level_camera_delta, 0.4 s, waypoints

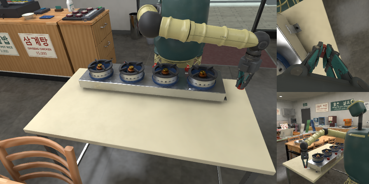R 512 576 754, 0 100 0, 61 0 -79, 12. Base. Camera 665, -4 62 78, 100 6 0

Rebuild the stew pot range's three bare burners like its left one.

R437418495501525500488 B500500500
